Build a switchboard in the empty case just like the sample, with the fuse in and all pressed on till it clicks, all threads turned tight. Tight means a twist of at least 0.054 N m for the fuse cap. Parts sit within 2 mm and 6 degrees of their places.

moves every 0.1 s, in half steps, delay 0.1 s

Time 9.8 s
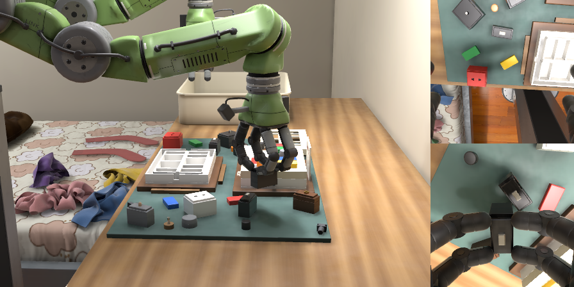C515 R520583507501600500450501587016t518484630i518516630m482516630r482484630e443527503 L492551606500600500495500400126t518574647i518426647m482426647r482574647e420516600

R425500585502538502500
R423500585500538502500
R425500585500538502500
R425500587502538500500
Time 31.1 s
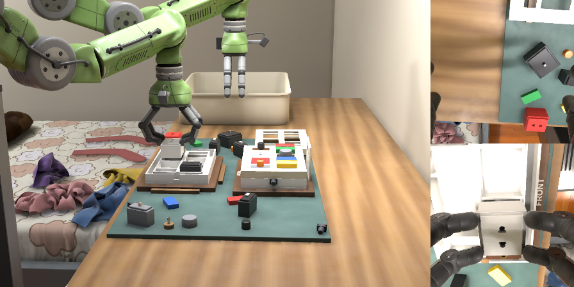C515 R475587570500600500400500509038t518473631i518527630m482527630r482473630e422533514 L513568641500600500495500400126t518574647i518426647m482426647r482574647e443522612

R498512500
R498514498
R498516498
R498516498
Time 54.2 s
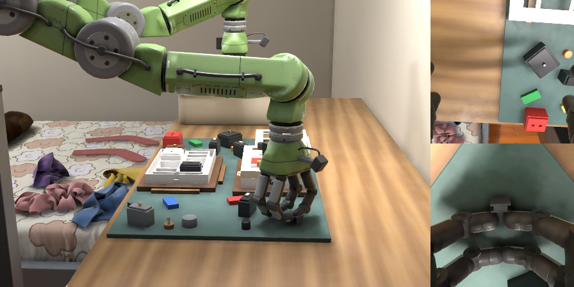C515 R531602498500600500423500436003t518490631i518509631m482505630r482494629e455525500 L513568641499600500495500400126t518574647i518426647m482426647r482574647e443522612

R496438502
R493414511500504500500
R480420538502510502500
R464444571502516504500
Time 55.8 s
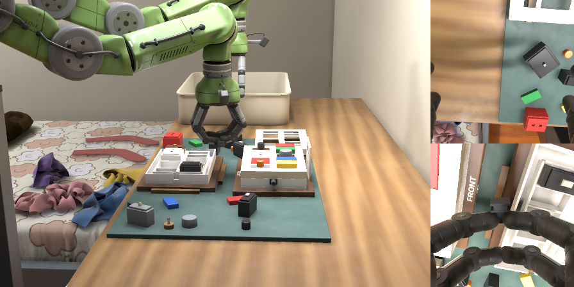C515 R500584562499600507402500483003t518490631i518509631m482505630r482494629e435528516 L513568641499600500495500400126t518574647i518426647m482426647r482574647e443522612

R449500600506522501500
R449498600506524501500e496498535
R452500594506524501500e496494535
R457504585506520499500
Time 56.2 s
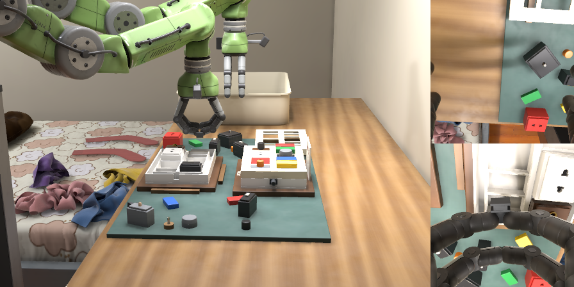C515 R489584583500599510400500499003t518490631i518509631m482505630r482494629e433529523 L513568641499600500495500400126t518574647i518426647m482426647r482574647e443522612

R469518560504514500500
R481532530
R493538509502502500500
R498534500
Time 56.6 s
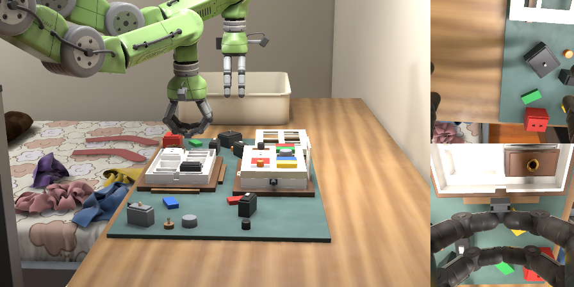C515 R484589594501599511400500508003t518490631i518509631m482505630r482494629e433529528 L513568641500600500495500400126t518574647i518426647m482426647r482574647e443522612

R500520498
hold
R498500498
hold
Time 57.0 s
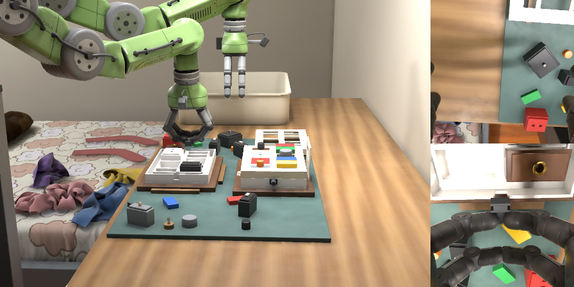C515 R484592594501599512400500508003t518490631i518509631m482505630r482494629e433531528 L513568641500600500495500400126t518574647i518426647m482426647r482574647e443522612

hold
hold
R500498496
hold
R498498496
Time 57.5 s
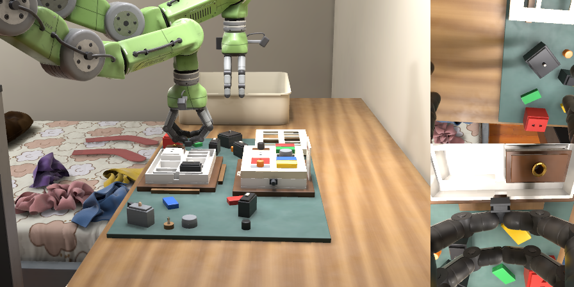C515 R484592594501599512400500508003t518490631i518509631m482505630r482494629e432531528 L513568641499600500495500400126t518574647i518426647m482426647r482574647e443522612

hold
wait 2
R498502496502502500500
R497504494504504500500
R497504494504502500500
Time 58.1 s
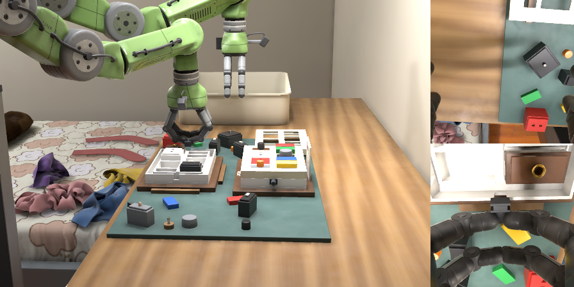C515 R484592594501599513400500509003t518490631i518509631m482505630r482494629e432531528 L513568641500600500495500400126t518574647i518426647m482426647r482574647e443522612

R498502498
hold
hold
R500500498
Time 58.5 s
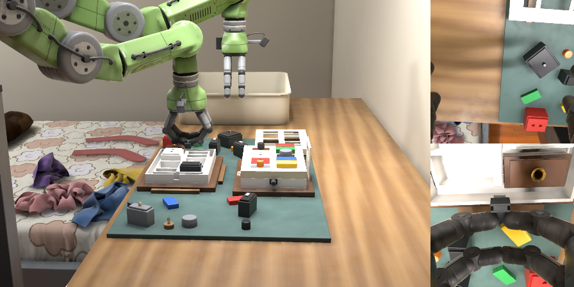C515 R484593594501599514400500509003t518490631i518509631m482505630r482494629e432532527 L513568641500600500495500400126t518574647i518426647m482426647r482574647e443522612

hold
hold
R498500498
R498502500
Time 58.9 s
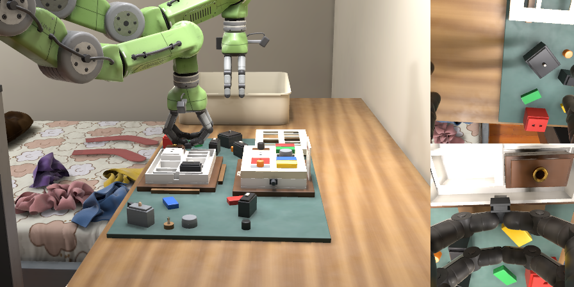C515 R484593594501599514400500509003t518490631i518509631m482505630r482494629e432532527 L513568641500600500495500400126t518574647i518426647m482426647r482574647e443522612

R498504500
hold
R498502498
hold
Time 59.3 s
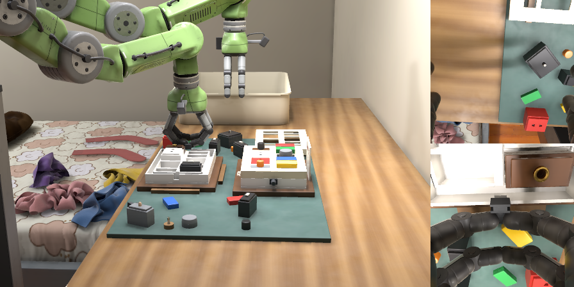C515 R484594594501599514400500509002t518490631i518509630m482505630r482494629e432532527 L513568641500600500495500400126t518574647i518426647m482426647r482574647e443522612

hold
hold
R498496496508498499500
R498492496516496498500
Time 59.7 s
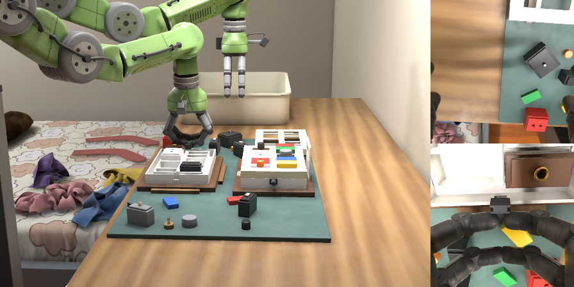C515 R484594594501599514400500509002t518490631i518509630m482505630r482494629e432532527 L513568641500600500495500400126t518574647i518426647m482426647r482574647e443522612

R498494496514496498500
R498500498
R498502500
R498504500
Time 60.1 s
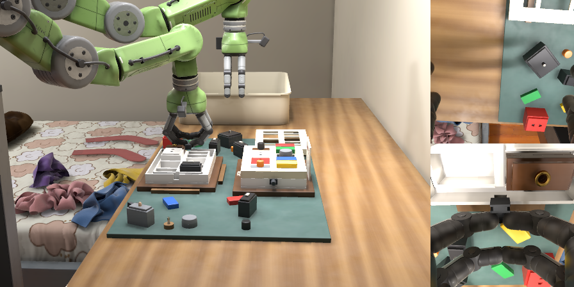C515 R484594594502598522400500507002t518490631i518509630m482505630r482494629e430533524 L513568641500600500495500400126t518574647i518426647m482426647r482574647e443522612

hold
hold
hold
R498496496514500498500
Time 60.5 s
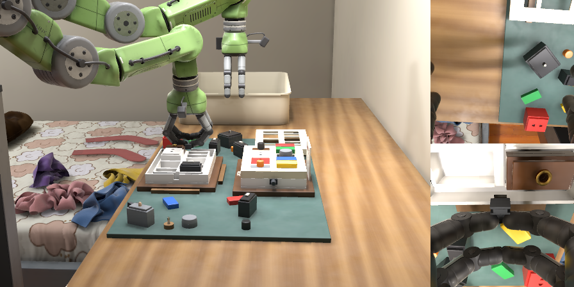C515 R484594594502598522400500507002t518490631i518509630m482505630r482494629e430533524 L513568641500600500495500400126t518574647i518426647m482426647r482574647e444522612

R497492494524500497500
R497494494518500498500
R498500498508500499500
hold
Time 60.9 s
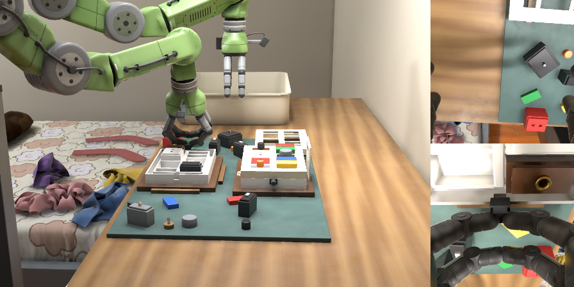C515 R484593594502595532400500507003t518490631i518509630m482505630r482494629e427536519 L513568641500600500495500400126t518574647i518426647m482426647r482574647e443522612

R500504500
hold
hold
hold
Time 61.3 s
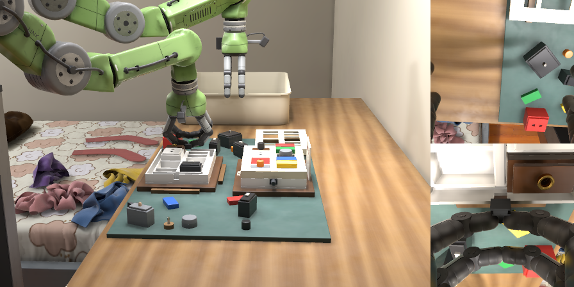C515 R484593594503595532400500507003t518490631i518509630m482505630r482494629e427536519 L513568641499600500495500400126t518574647i518426647m482426647r482574647e444522612

R498498496506500499500
R498496496512498499500
R498496496514498500500
hold
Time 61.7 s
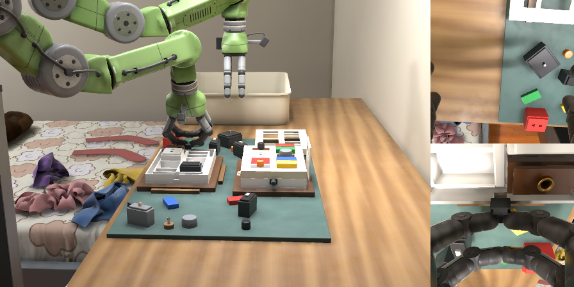C515 R484593594503593537400500506003t518490631i518509630m482505630r482494629e426536518 L513568641500600500495500400126t518574647i518426647m482426647r482574647e444522612

R498502498
R498504498
R498504498
hold
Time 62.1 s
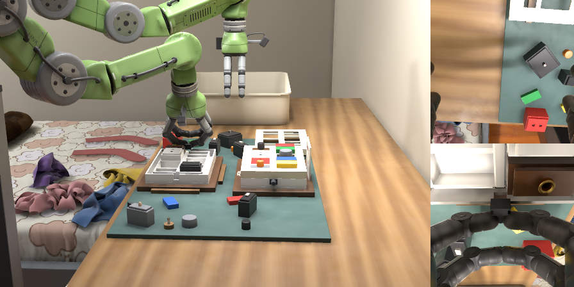C515 R484593594502592539400500506003t518490631i518509630m482505630r482494629e426540517 L513568641500600500495500400126t518574647i518426647m482426647r482574647e444522612

hold
hold
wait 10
R498498496504500500500
R497492494506500497500
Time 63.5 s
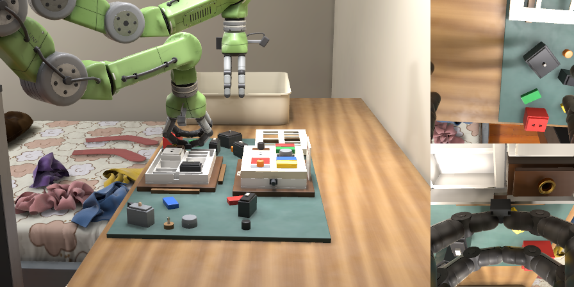C515 R484593594502592539400500506003t518490631i518509630m482505630r482494629e426540517 L513568641500600500495500400126t518574647i518426647m482426647r482574647e444522612

R498494496
R498500500
hold
R498502498
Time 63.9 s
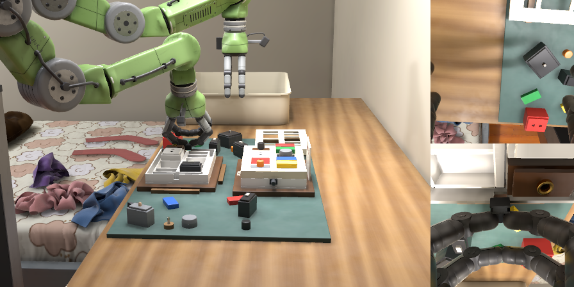C515 R484592594503591541400501506003t518490631i518509630m482505630r482494629e425543516 L513568641499600500495500400126t518574647i518426647m482426647r482574647e444522612

hold
hold
R498500498496502500500
R498500498490504501500
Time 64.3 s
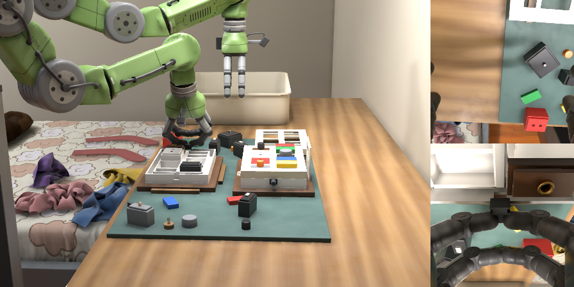C515 R484592594503591541400501506003t518490631i518509630m482505630r482494629e425543516 L513568641500600500495500400126t518574647i518426647m482426647r482574647e443522612

R498502500
R498502502
R498504500
Re505518506
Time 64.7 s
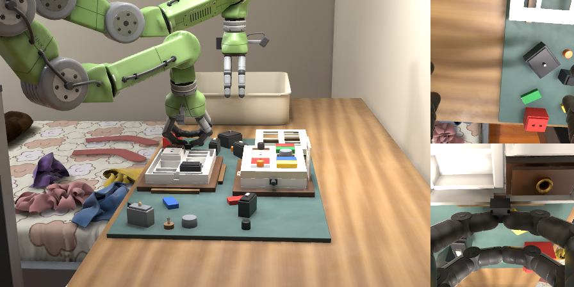C515 R484593594503593537400500508003t518490631i518509630m482505630r482494629e426542518 L513568641500600500495500400126t518574647i518426647m482426647r482574647e444522612

R498502498500500500500
Re507516505
Re505516506
hold
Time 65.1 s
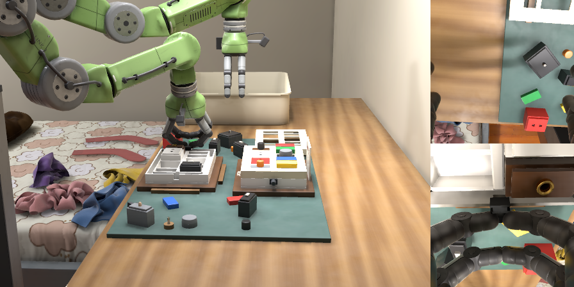C515 R484594594503593537400500508003t518490631i518509631m482505630r482494629e426542518 L513568641500600500495500400126t518574647i518426647m482426647r482574647e443522612

hold
R500502498494502501500
R500508500490502501500
R498510500488504501500
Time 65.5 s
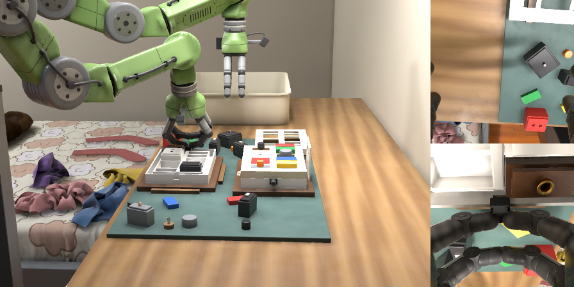C515 R484594594503594534400500509003t518490631i518509631m482505630r482494629e427542518 L513568641500600500495500400126t518574647i518426647m482426647r482574647e443522612

R498510500488504501500
R498506500492502501500
hold
hold
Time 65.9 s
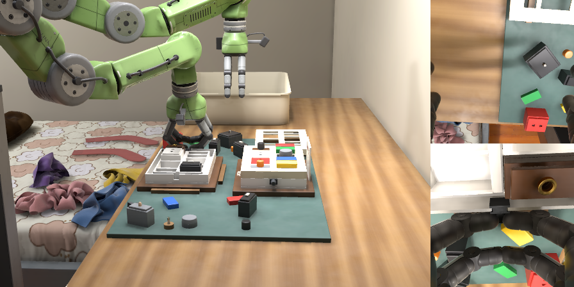C515 R484596594503596528401500510003t518490631i518509631m482505630r482494629e428541521 L513568641499600500495500400126t518574647i518426647m482426647r482574647e443522612

Rt500504497i500492495m500494496r500506497
Rt500501499i500497499m500498499r500502499
Rt500499500i500501500m500501500r500499500
Rt500499500i500502500m500501500
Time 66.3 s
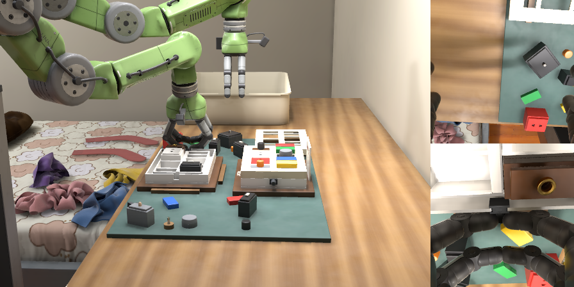C515 R484596594503596528401500510003t518489631i518509631m482506630r482493629e429541521 L513568641500600500495500400126t518574647i518426647m482426647r482574647e443522612

Rt500498500i500503500m500502500r500498500
Rt500497500i500503500m500502500r500498500
Rt500494500i500505500m500507500r500494500
Rt500496500m500507500r500494500
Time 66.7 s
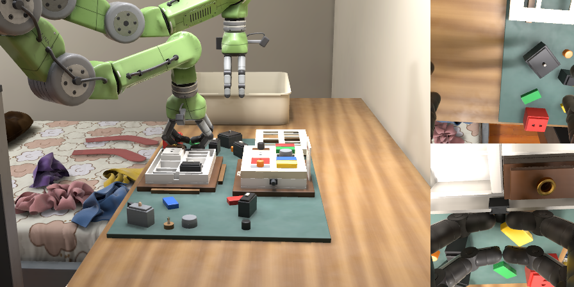C515 R484596594503596528401500510009t518486631i518512631m482508630r482491630e429541521 L513568641500600500495500400126t518574647i518426647m482426647r482574647e443522612

Rt500499500m500506500r500495501
Rr500497501
Ri500501500
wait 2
R500484498t500498499i500502500m500503500r500497500
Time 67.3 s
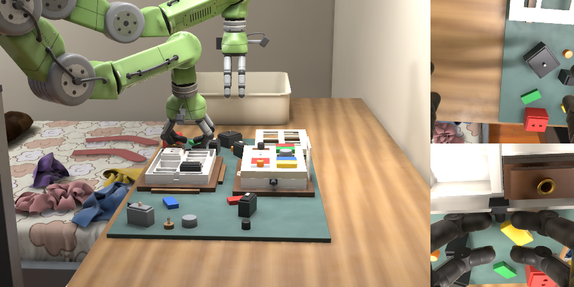C515 R484596594503596528401500510015t518484631i518515631m482515630r482485630e428541521 L513568641500600500495500400126t518574647i518426647m482426647r482574647e443522612

R499468494t500494499i500506500m500507500r500493500
R506450479498502500500t500495500r500494500
R511444456496504500500
R520458431494506501500
